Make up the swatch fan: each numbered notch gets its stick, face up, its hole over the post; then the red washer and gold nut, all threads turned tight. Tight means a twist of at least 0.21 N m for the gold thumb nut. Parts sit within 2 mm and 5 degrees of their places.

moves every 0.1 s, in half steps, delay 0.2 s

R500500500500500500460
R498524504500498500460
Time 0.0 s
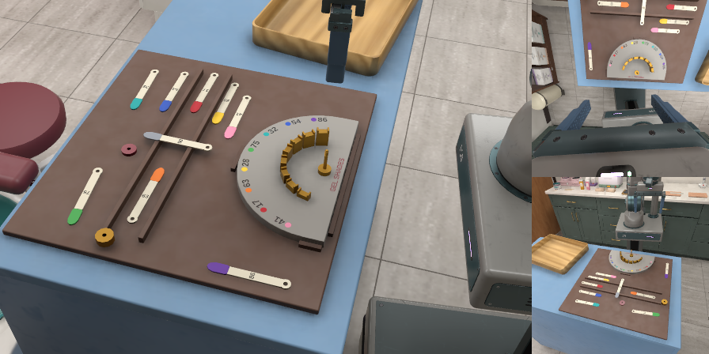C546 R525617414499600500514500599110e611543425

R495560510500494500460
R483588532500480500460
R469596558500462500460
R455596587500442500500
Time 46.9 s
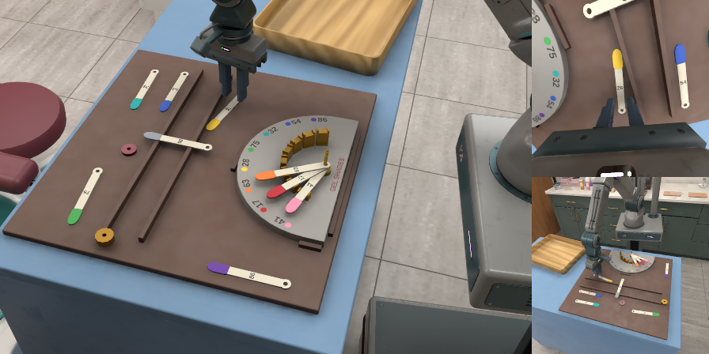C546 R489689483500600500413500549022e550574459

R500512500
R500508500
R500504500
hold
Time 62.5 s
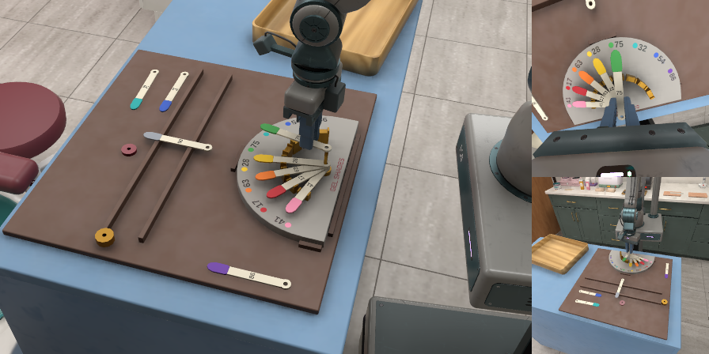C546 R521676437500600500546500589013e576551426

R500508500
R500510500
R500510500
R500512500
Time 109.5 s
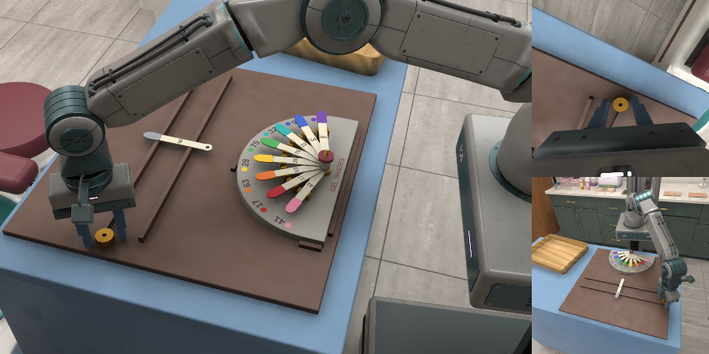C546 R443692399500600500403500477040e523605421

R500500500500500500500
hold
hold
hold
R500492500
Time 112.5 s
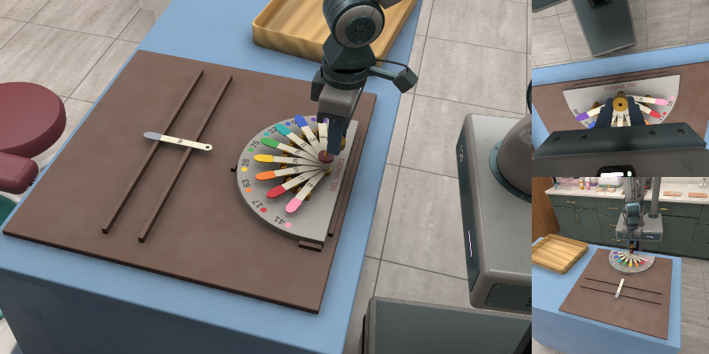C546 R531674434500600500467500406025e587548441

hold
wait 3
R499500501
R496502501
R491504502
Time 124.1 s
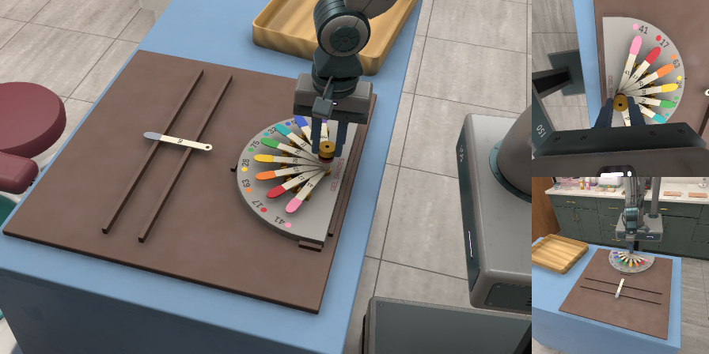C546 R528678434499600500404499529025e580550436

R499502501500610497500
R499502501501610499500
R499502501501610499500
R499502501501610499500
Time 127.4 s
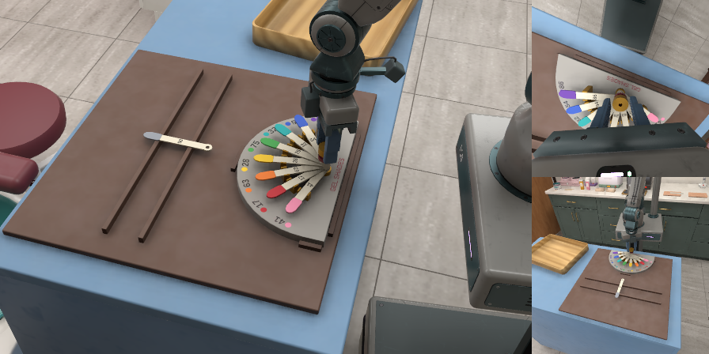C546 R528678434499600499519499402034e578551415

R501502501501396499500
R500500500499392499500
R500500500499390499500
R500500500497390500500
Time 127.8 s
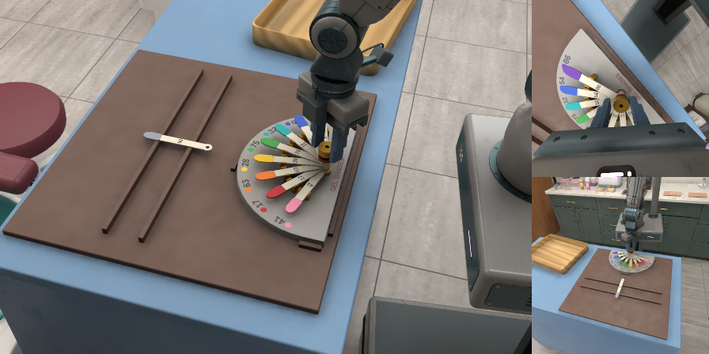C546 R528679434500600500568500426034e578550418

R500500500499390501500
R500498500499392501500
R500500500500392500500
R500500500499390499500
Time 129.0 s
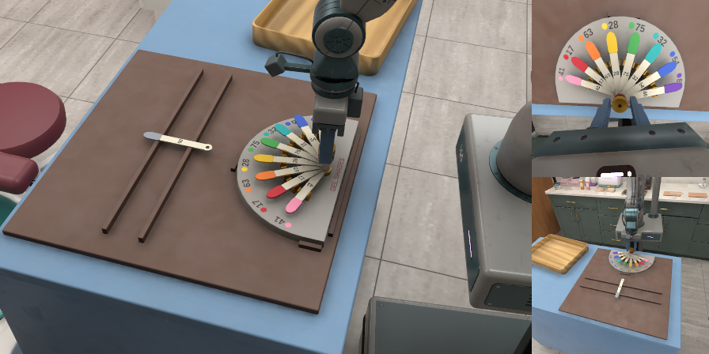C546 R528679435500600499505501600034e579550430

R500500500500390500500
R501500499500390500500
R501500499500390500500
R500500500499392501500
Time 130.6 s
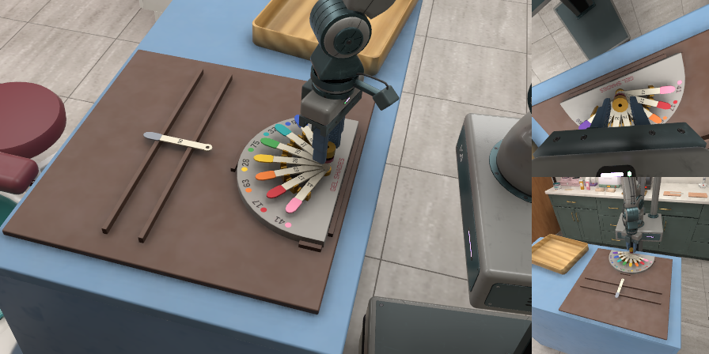C546 R528679434500600500444500417034e580551444

hold
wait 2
R500500500500544500500
R500500500500588500500
R500500500500608500500
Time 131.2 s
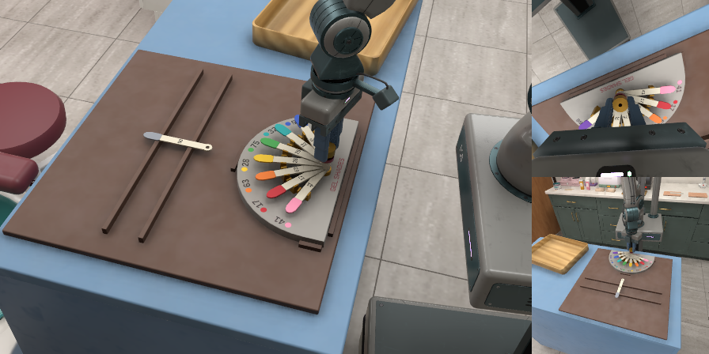C546 R528679434500600500444500417025e580551444

R500500500500610500500
R500500500501610499500
R500500500501610499500
R500500500501610499500
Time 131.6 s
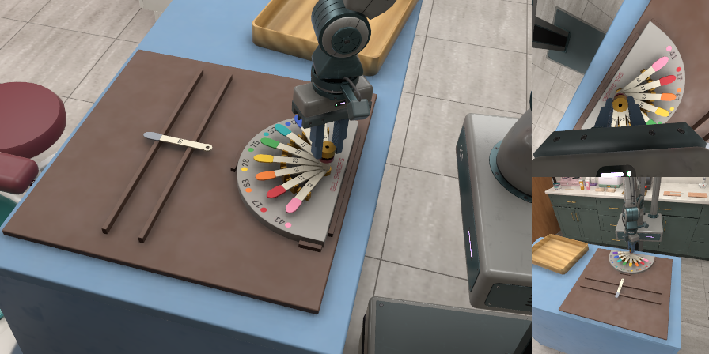C546 R528679434500600500404500472025e580550439

R500500500501610499500
R500500500501610499500
R499500501501610499500
R499500501500608497500
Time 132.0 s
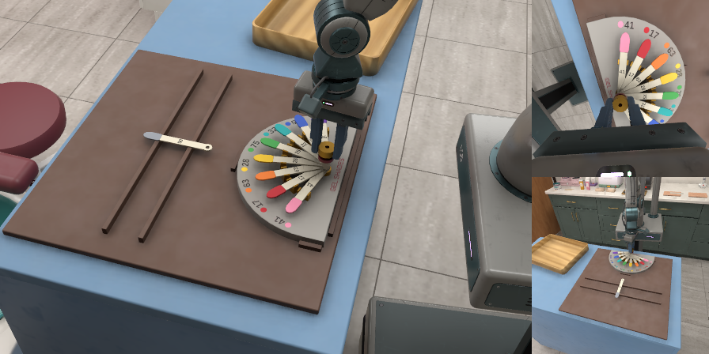C546 R528679434499600500412499548025e580550435

R499500501501608499500
R499500501501610499500
R499500501500610500500
R499500501500610500500
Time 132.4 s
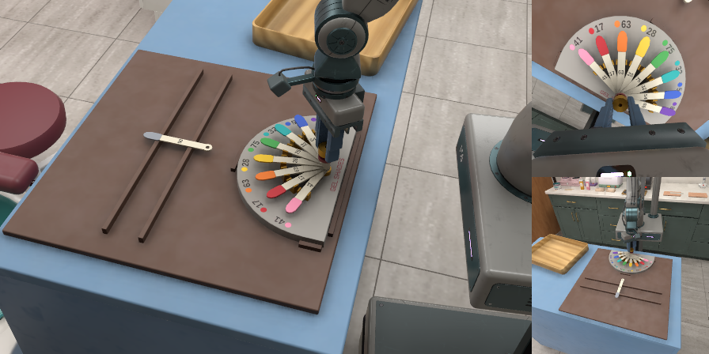C546 R528679434500600500471500596025e579550432

R500500503501610499500
R500500503501610499500
R500500503501610499500
R500500503501610499500
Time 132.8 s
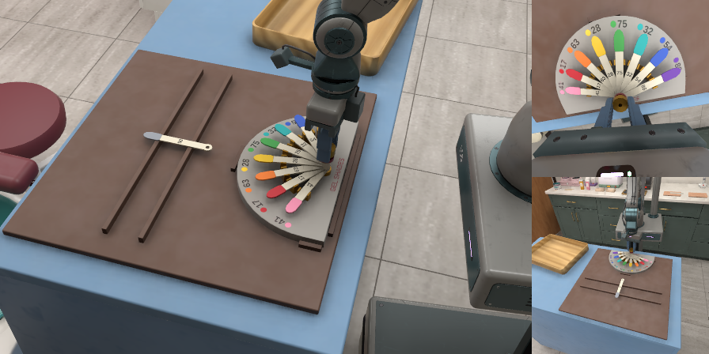C546 R528679434500600499548501588025e579550428

R500500503501610499500
R500500503501610499500
R500500503501610499500
R500500503501610499500
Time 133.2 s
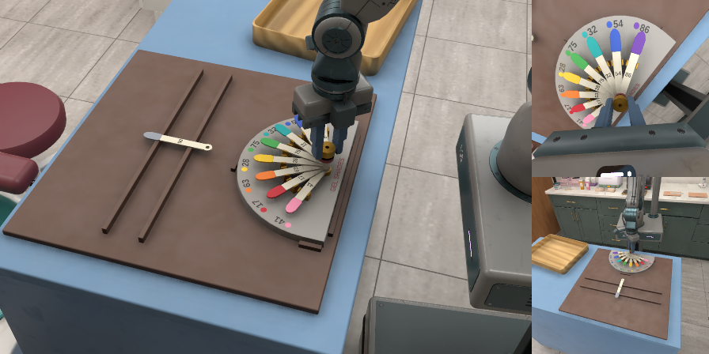C546 R528679434499600499596501528025e579550425

R500500503503610497500
R501500504503610497500
R501500504501610499500
R501500504501610499500
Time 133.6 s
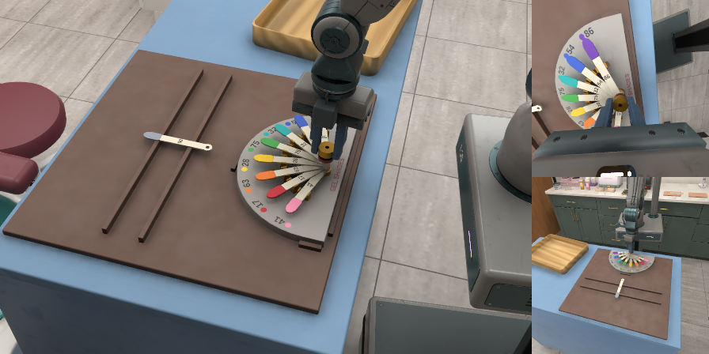C546 R528679434499600499588500452025e578550420

R501500504501602499500
R501500504501566499500
R501500504501526499500
hold
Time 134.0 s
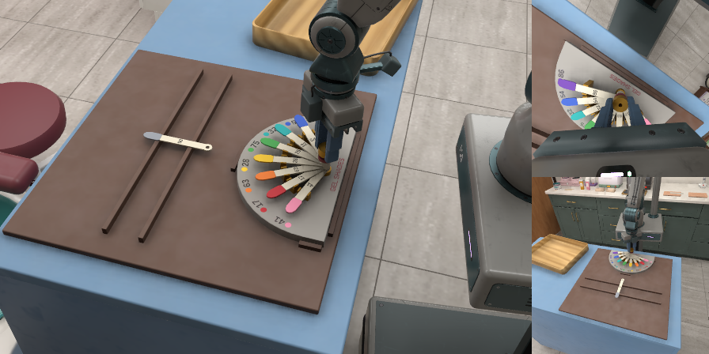C546 R528679434500600499530499405025e577551416

R501500504501500499500
hold
R500500500500500500500
hold
hold
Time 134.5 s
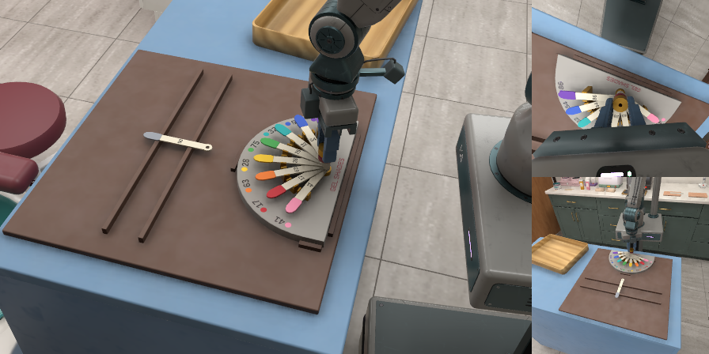C546 R528679434500600499518499402025e577551415

hold
R501500501500498500510
R501500501500498500509
hold
hold
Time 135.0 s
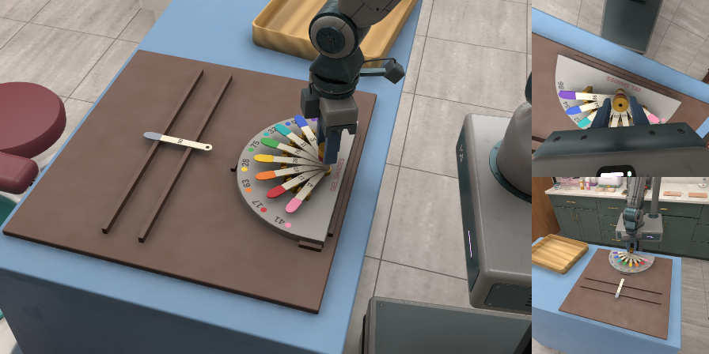C546 R528679434499600499519499402034e577551415

R500500500500498500500
R499500501501466499500
R500500503501424499500
R501500501500396500500
R501500501497390500500
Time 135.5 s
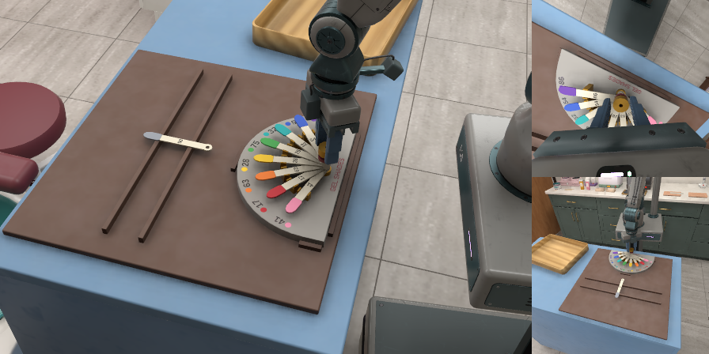C546 R528679434500600500534500406034e577551415

R500500500499390499500
R499500499499390499500
R499500499499390501500
R500500500499392501500
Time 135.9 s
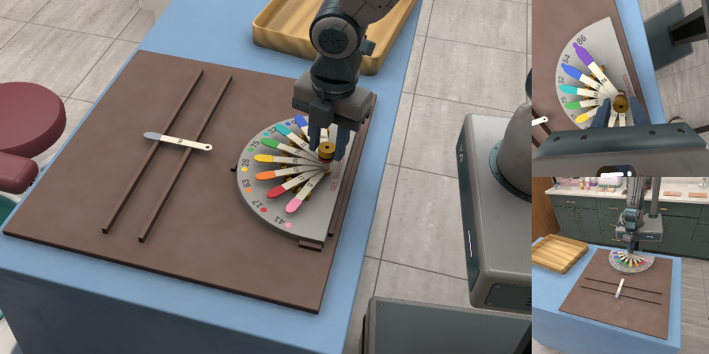C546 R528679434500600500590500457034e578550420

R501500501500392500500
R500500500499390499500
R500500500499390499500
R500500500499390499500
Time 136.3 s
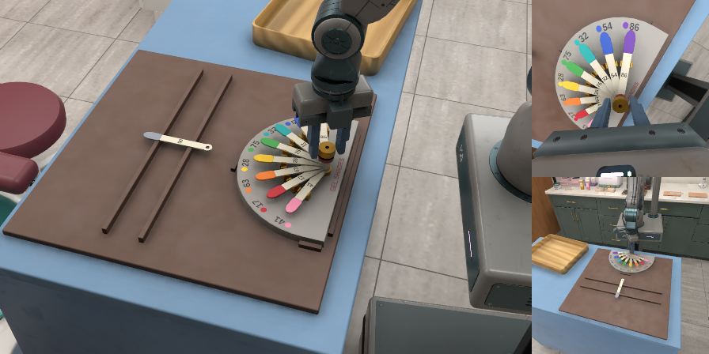C546 R528679434500600500594500533034e578550424

R500500500500390500500
R500500500499392501500
R500500500499392501500
R500500500499390499500
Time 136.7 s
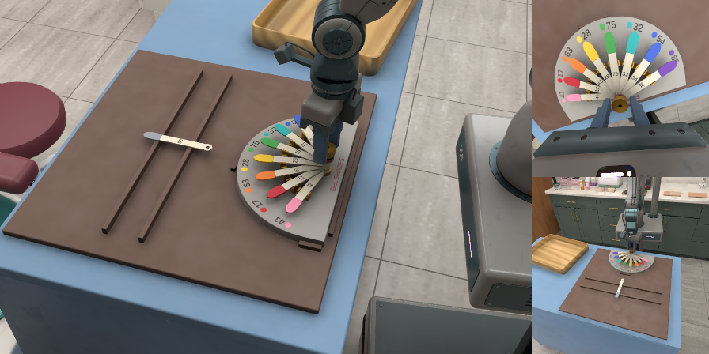C546 R528679434500600500543500590034e579550428

R500500500500390500500
R500500500500390500500
R501500499499390501500
R500500500497390500500
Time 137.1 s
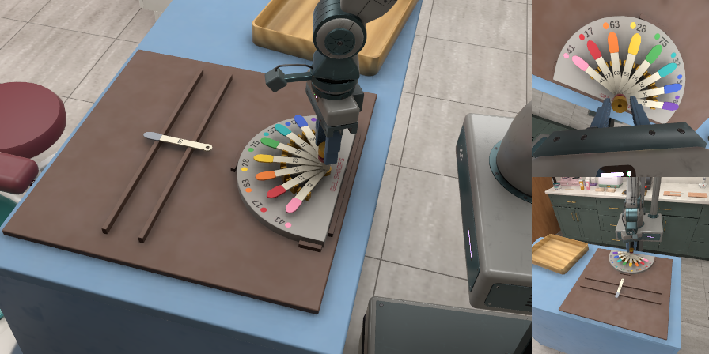C546 R528679434500600500467500594034e579550432

R500500500500392500500
R500500500500392500500
R501500499500390500500
R500500500499390501500
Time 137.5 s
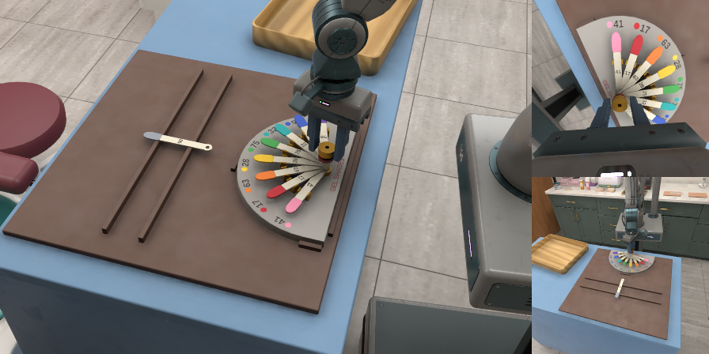C546 R528679434500600500410500544034e579550435

R499498501499390501500
R500498500499390501500
R500500500500392500500
R500500500500394500500
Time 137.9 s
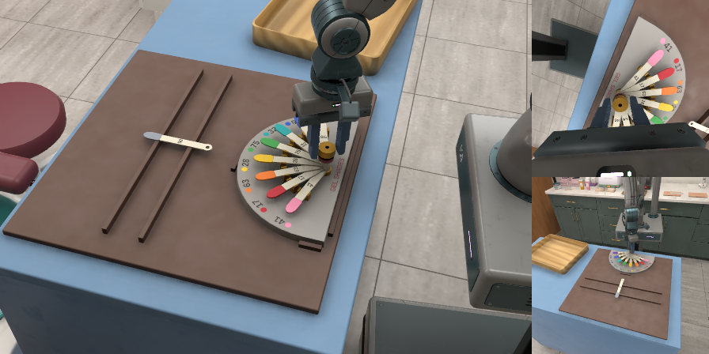C546 R528679435500600500406500467034e580550440

R500500500499426501500
R500500500499468501500
hold
R499500499500500500466
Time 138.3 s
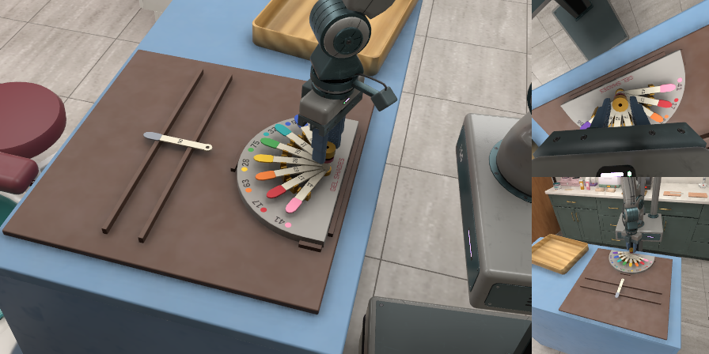C546 R528679435500600500442500418034e580551444

hold
hold
hold
hold
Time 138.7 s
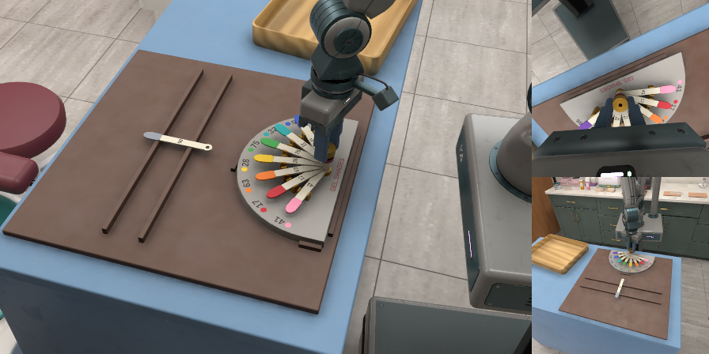C546 R528679434500600500443500418025e580551444

hold
R500500500500544500500
R500500500500586500500
R500500500501608499500
R500500500501610499500
R500500500501610499500
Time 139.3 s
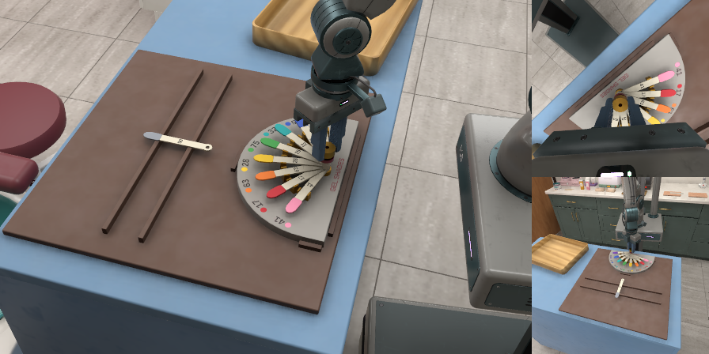C546 R528679434500600500416499446025e580551442

R500500500501610499500
R500500500500610497500
R500500500500610497500
R500500500500608497500
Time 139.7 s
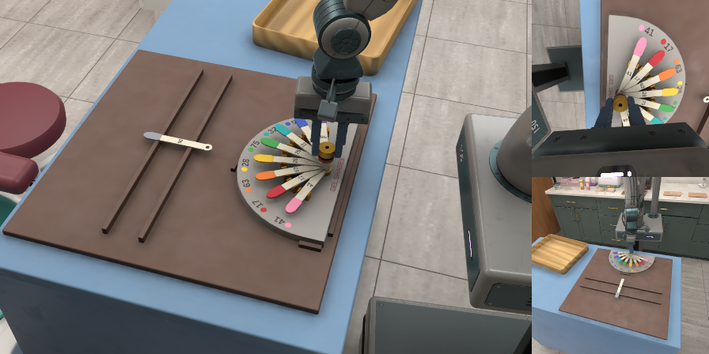C546 R528679434499600500405499531025e580550437

R500500500500608497500
R499502501500610497500
R499502501501610499500
R499502501501610499500
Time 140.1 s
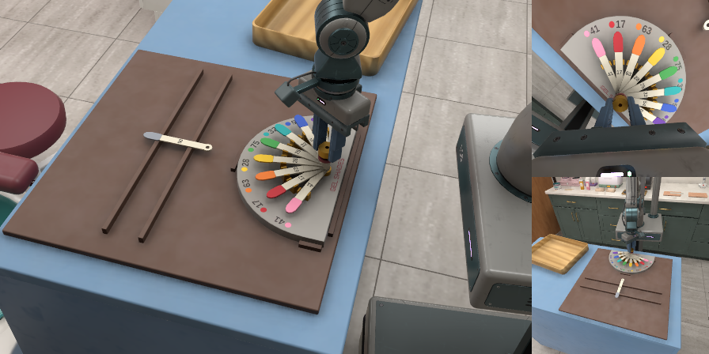C546 R528679434499600500445500584025e580550434

R499502501501610499500
R499502501501610499500
R500502503501610499500
R500502503501610499500
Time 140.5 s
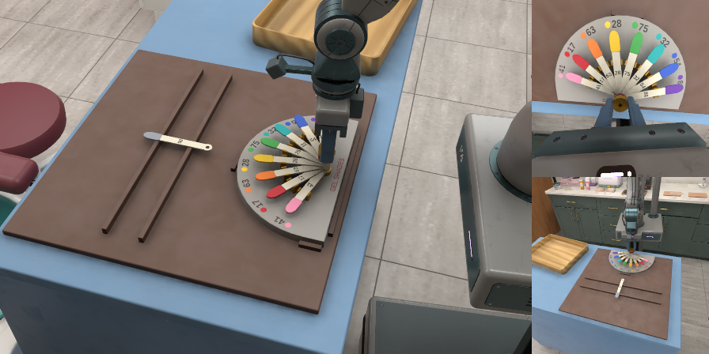C546 R528679434500600500520500598025e579550430

R500502503501610499500
R500502503501610499500
R500502503501610499500
R500502503501610499500
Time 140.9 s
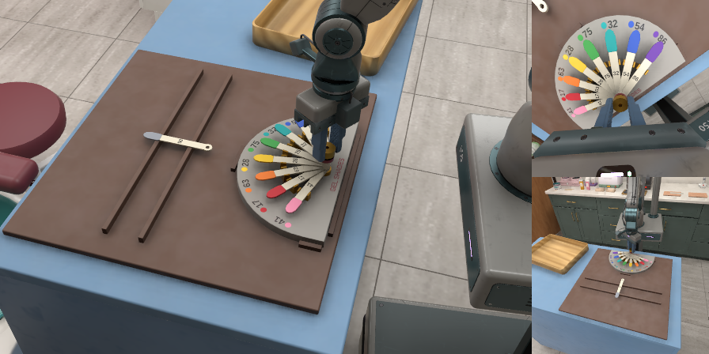C546 R528679434499600499589501546025e578550425

R500502503501608499500
R501502504501608499500
R501502504501610499500
R501502504501610499500
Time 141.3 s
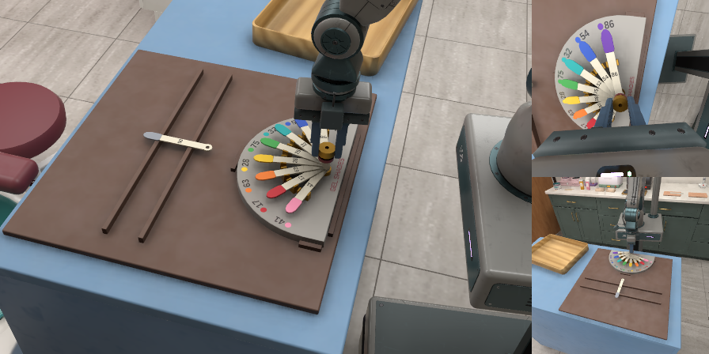C546 R528679434499600499598501480025e578550422

R501502504501610499500
R501500504501610499500
R501500504501604499500
R501500504501566499500
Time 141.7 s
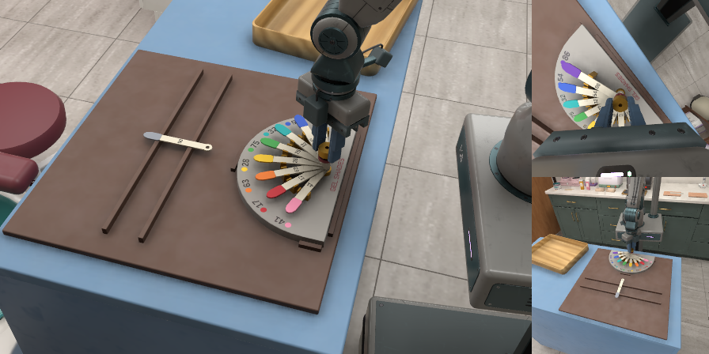C546 R528679434499600499555500417025e578550418

R501500504500526497500
hold
hold
R500500500500500500500
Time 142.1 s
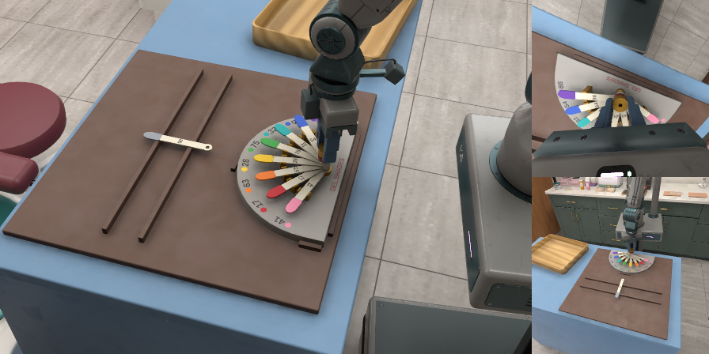C546 R528679434499600499519499402025e577551415

hold
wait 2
R501500501500500500510
R501500501500500500509
hold
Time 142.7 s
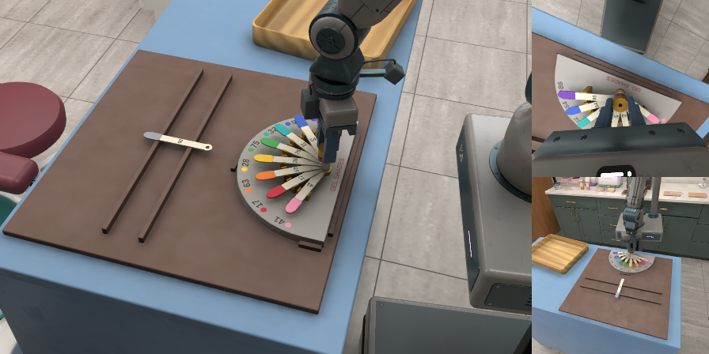C546 R528679434499600499518499402025e577551415

hold
R500500500500496500500
R499500501501464499500
R500500503501422499500
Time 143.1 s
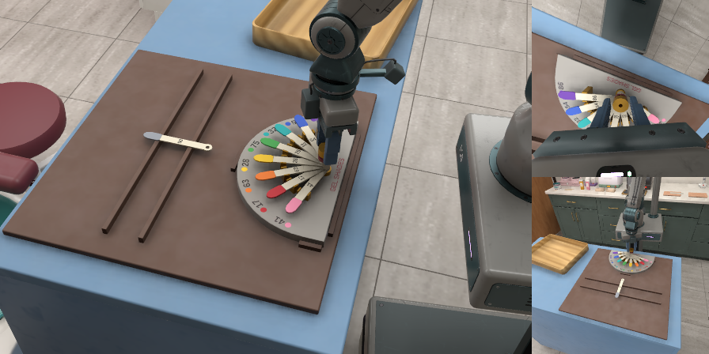C546 R528679434499600499518499402034e577551415

R501500501499396499500
R501500501499390499500
R500500500500390500500
R499500499499390501500
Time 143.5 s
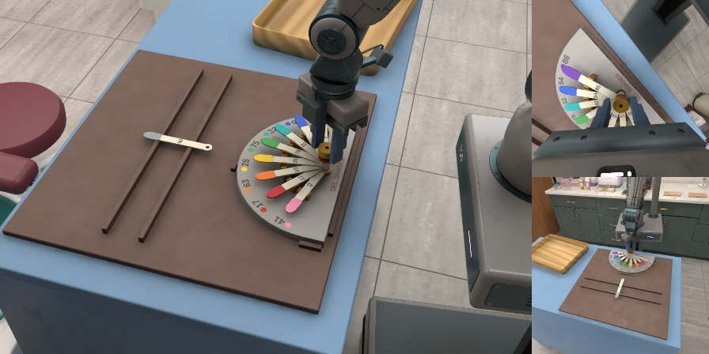C546 R528679435500600500574500433034e577550419

R500500500497392500500
R501500501499392499500
R500500500500390500500
R501500499500390500500
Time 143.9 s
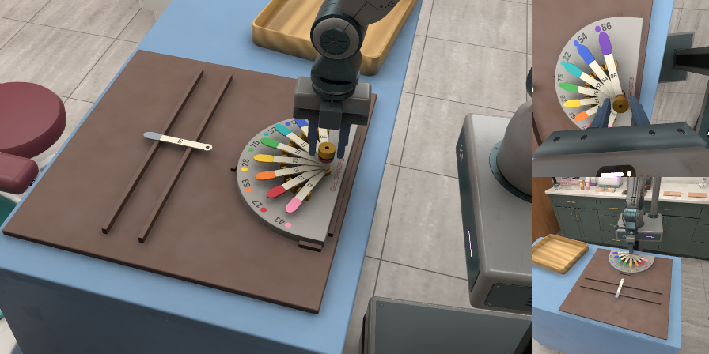C546 R528679435500600500600500495034e578550422

R500500500499390499500
R500500500499390499500
R500500500497390500500
R500500500499392501500
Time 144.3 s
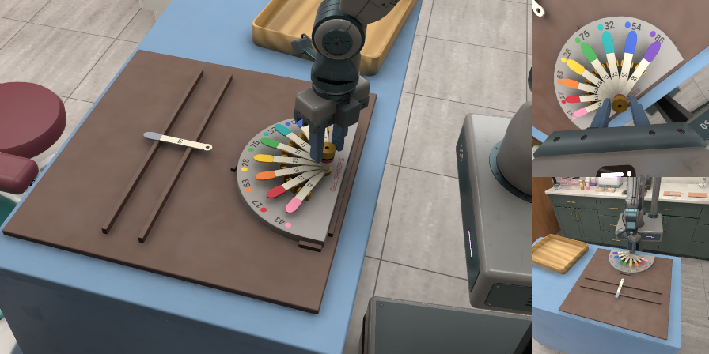C546 R528679434500600500574500567034e578550426

R500500500500392500500
R500500500500390500500
R500500500500390500500
R500500500499390501500
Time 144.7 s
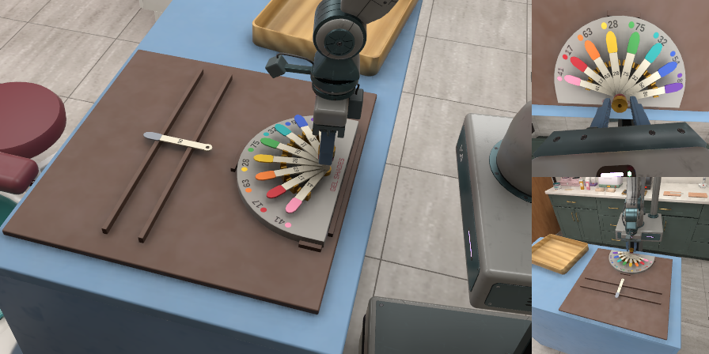C546 R528679434500600500505500600034e579550430

R500500500497390500500
R500500500500390500500
R500500500500390500500
R501500499500390500500
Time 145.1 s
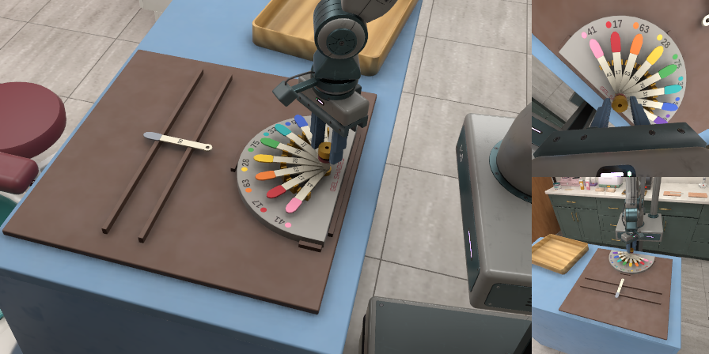C546 R528679435500600500426500567034e579550435

R500500500499392501500
R500500500499394501500
R500500500500426500500
R500500500500466500500
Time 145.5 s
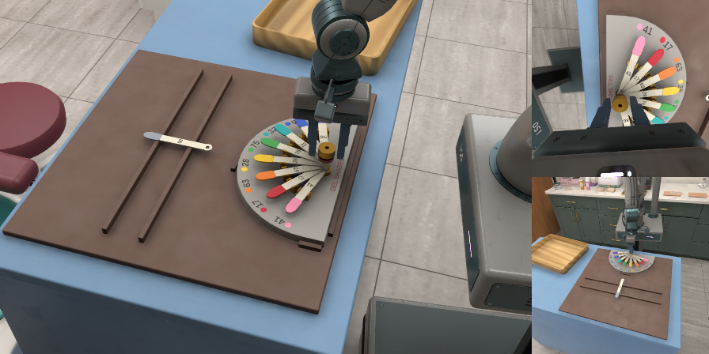C546 R528679434500600500400500505034e579550438

hold
R500500500500500500466
R500500500500502500500
hold
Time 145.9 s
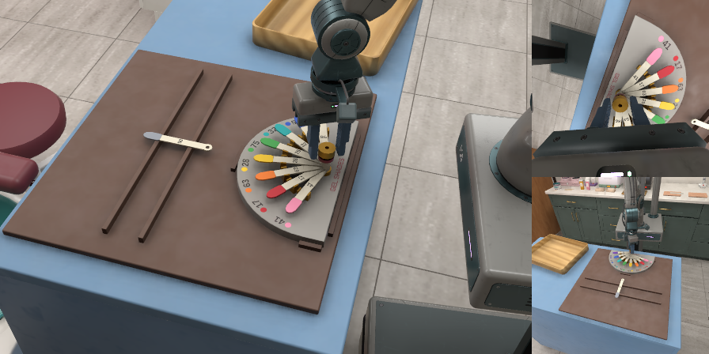C546 R528679434500600500402500481034e579550440

hold
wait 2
R500500500500544500500
R500500500500588500500
R500500500501610499500
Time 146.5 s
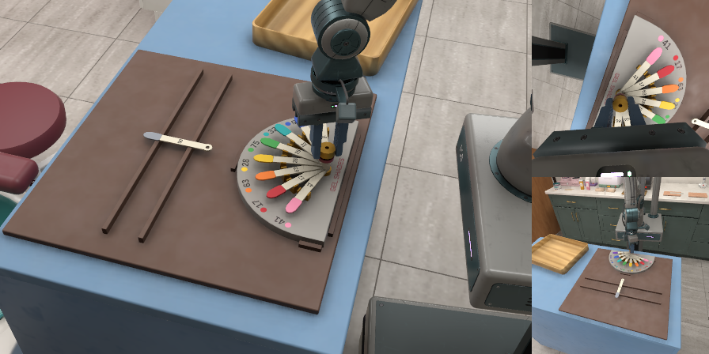C546 R528679434500600500401500483025e579550439

R500500500501612499500
R500500500501612499500
R500500500501612499500
R499500501501612499500
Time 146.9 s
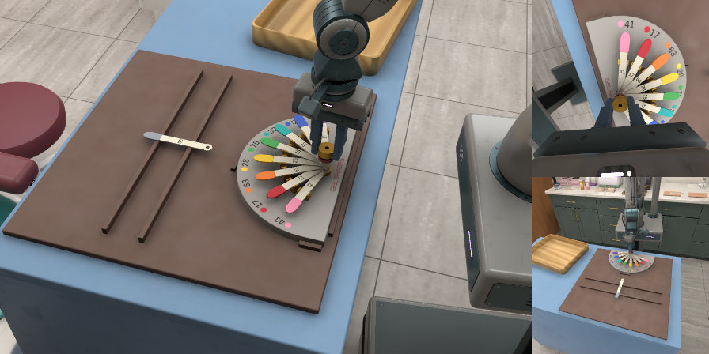C546 R528679434500600500418500557025e579550435

R499500501501612499500
R499500501501612499500
R499500501501612499500
R499500501501612499500
